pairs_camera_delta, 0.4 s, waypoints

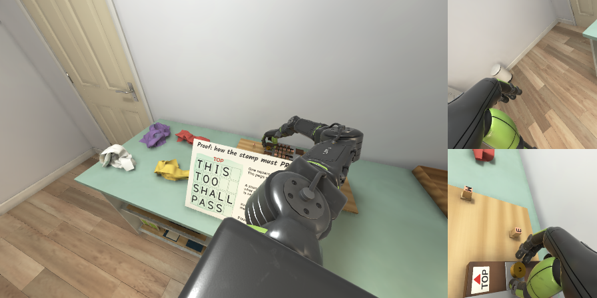R 261 -12 876, 0 77 64, -61 -51 61, 32, tips 15 23 124, 23 70 125, 6 71 125, -10 40 66, -21 40 59. L -571 228 103, 0 76 65, 87 32 -38, 96, tips 15 12 123, 21 -106 124, 4 -106 125, -13 -107 122, -28 -104 102. Base. Head -60 40. Camera 615, 0 -76 -65

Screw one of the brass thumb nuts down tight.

R: position x=+2 y=-1 z=+0 rotation rx=-0.2 ry=+5.1 rz=+4.3 grip=-13 thumb thumb_x=+0 thumb_y=+7 thumb_z=+0 index index_x=+0 index_y=-9 index_z=+0 middle middle_x=+0 middle_y=-7 middle_z=+0 ring ring_x=+0 ring_y=+0 ring_z=+0 little little_x=+0 little_y=+0 little_z=+0 | L: position x=+0 y=+0 z=+0 rotation rx=+0.0 ry=+0.0 rz=+0.1 | base forward=+0 left=+0 turn_left=+0.0 | head pan=+0.1 tilt=-0.1
